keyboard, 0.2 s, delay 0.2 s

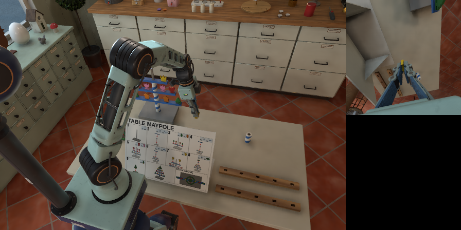R 45 831 798, 20 98 -6, 28 0 96, 7. Base. Camera 1065, -6 72 69, 100 8 0

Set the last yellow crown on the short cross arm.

> a38 r15 w27 x7
